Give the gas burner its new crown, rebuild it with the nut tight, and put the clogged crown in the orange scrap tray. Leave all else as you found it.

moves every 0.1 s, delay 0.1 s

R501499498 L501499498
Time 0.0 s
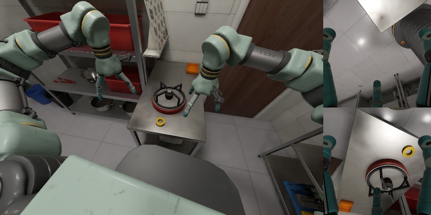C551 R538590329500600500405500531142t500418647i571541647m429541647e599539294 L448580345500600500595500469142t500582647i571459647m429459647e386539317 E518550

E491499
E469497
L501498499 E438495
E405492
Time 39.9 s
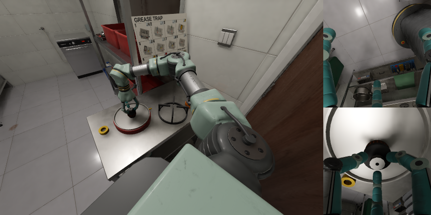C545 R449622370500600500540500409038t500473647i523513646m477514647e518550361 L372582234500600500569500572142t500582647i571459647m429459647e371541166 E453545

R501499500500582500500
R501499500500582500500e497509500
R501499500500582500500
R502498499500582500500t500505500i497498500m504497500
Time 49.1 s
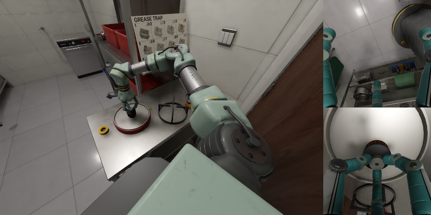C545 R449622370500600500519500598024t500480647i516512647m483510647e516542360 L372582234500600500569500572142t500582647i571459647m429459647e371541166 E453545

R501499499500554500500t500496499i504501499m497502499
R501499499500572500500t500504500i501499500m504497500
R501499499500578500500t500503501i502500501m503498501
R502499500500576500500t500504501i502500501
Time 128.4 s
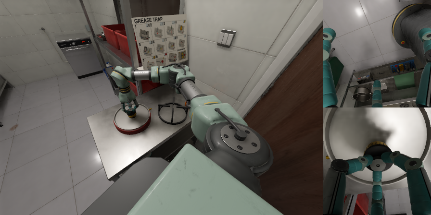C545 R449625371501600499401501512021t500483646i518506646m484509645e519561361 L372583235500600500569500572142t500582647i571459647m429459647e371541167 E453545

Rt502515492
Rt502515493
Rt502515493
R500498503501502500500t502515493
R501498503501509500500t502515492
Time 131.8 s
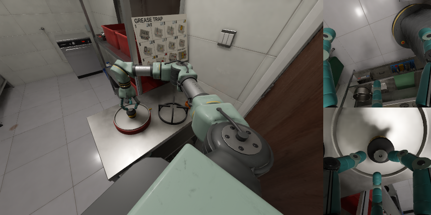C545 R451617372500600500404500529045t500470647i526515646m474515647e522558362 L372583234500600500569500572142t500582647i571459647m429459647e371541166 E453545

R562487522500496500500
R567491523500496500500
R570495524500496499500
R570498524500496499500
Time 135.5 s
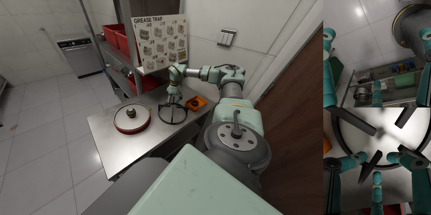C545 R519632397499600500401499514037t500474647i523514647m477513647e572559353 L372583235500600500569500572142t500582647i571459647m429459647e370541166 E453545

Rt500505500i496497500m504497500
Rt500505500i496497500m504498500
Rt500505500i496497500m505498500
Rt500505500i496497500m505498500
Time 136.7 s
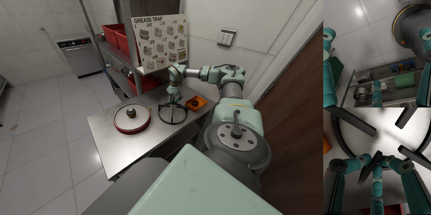C545 R519632397500600500401500514011t500480647i508505647m492505647e572559353 L372583235500600500569500572142t500582647i571459647m429459647e370541166 E453545

Rt500517492i480488485m519489485
Rt500531481i465480465m534480466
Rt500539470i459476447m540476448
Rt500537471i460477449m539477450
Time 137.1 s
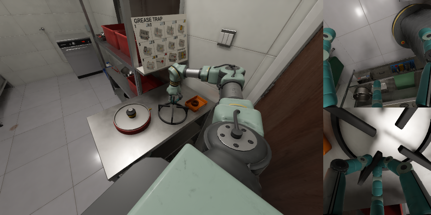C545 R519633397500600500401500514004t500483646i505503646m495503645e572559353 L372583235500600500569500572142t500582647i571459647m429459647e370541166 E453545

Rm539477451
Rt500536473
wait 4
R500496499
R500495499
hold
hold
R499487495
R499478489
R497464480
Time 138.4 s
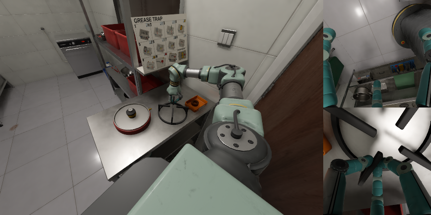C545 R519632397500600500401500514002t500484645i505503645m496503645e573559352 L372583234500600500569500572142t500582647i571459647m429459647e370541166 E453545

R497451472
R496447465
R495448464
R495451470i460476450
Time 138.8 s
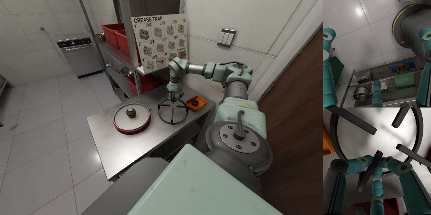C545 R518620390499600500401499513002t500484645i505503645m496503645e577556350 L372583234500600500569500572142t500582647i571459647m429459647e370541165 E453545

R493452479
R482451485
R467450486e471485514
R453453484e461484519
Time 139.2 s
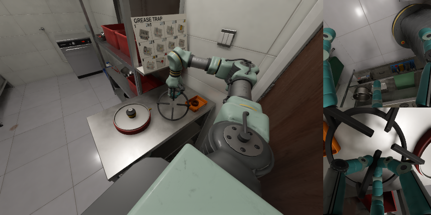C545 R516606383499600501401499514002t500484645i505503645m496503645e578553349 L372583234500600500569500572142t500582647i571459647m429459647e370541166 E453545

R444457482e451481521
R439462481e447481520
R437467480e441483519
R435471480e439483516
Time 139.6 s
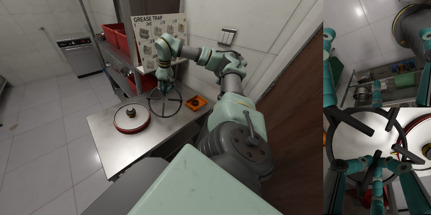C545 R500593378500600500401500514002t500484645i505503645m496503645e566547355 L372582234500600500569500572142t500582647i571459647m429459647e371541166 E453545

R434475479e437484513
R433479479500501500500e433486510
R432482479e433487506
R432488479
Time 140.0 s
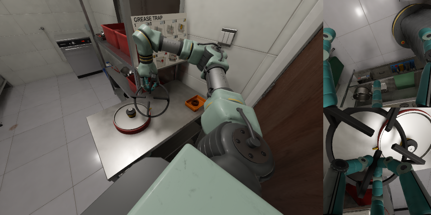C545 R479586372500600500401500514002t500484645i505503645m496503645e547542360 L372582234500600500569500572142t500582647i571459647m429459647e371541166 E453545

R432494479
R436506480
R443519482
R460531486
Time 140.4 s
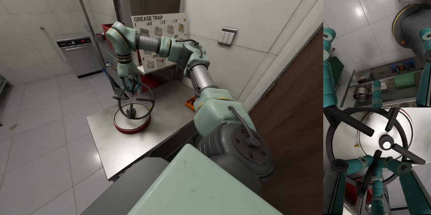C545 R457585367500600500401500514002t500484645i505503645m496503645e526540361 L372582234500600500569500572142t500582647i571459647m429459647e371540166 E453545

R477537493
R493534507
R502527521
R506523531
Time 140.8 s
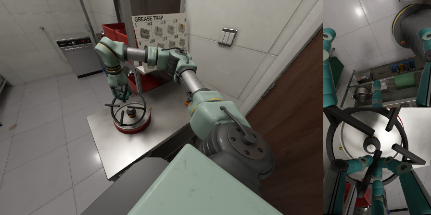C545 R447596364500600500401500514002t500484645i505503645m496503645e517547360 L373582234500600500569500572142t500582647i571459647m429459647e371540166 E453545

R507523534
R507528531
R506532526
R505533520
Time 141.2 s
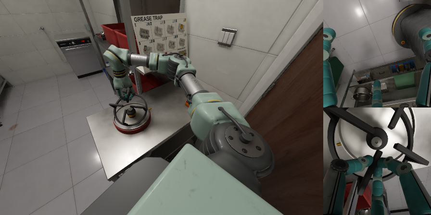C545 R448605374500600500401500514002t500484645i504503645m496503645e517552361 L372582234500600500569500572142t500582647i571459647m429459647e371541166 E453545

R504531514
R503526510
R502521507t500529481i467480465m533480466
R501513504t500511495i486492491m513492491
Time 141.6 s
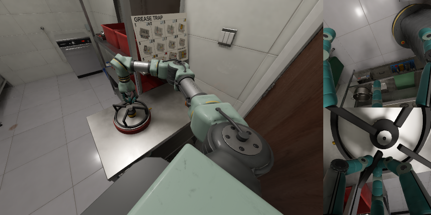C545 R449616380500600499401500514002t500484645i504503645m495503645e517558360 L372582234500600500569500572142t500582647i571459647m429459647e371541166 E453545

Rt500499500i501500500m499500500
Rt500498500i502501500m499501500
Rt500498499i502501499m498501499
Rt500497499i502501499m497501499
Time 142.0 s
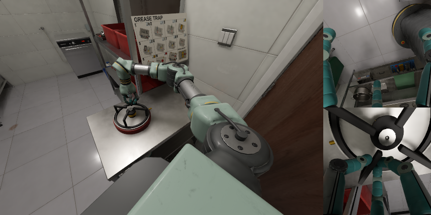C545 R449619382499600500401500514008t500481646i507505646m493505646e517560361 L372582234500600500569500572142t500582647i571459647m429459647e371541166 E453545

Rt500487500i515508500m485508500
Rt500483501i518510501m482510501
Rt500489501
Rt500499501i509505501
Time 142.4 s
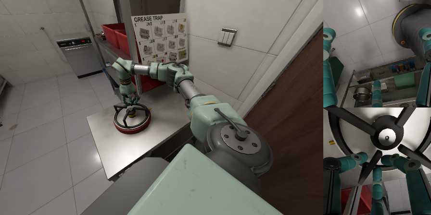C545 R449620382500600500401500514038t500467646i520512646m480512646e517560361 L372582234500600500569500572142t500582647i571459647m429459647e371541166 E453545

Rt500504500
R501497499t500504500i504502500
R502486498i504502501m499500501
R504473498t500496500i508504500m495502500
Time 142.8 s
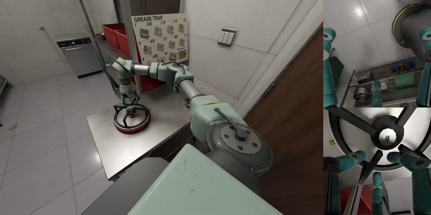C545 R449619382500600500401500514044t500469646i525515646m474515646e517559361 L372582234500600500569500572142t500582647i571459647m429459647e371541166 E453545

R509457496t500487500i513507500m488507500
R515446494t500483500i514508500m485509500
R525443491
R534446489
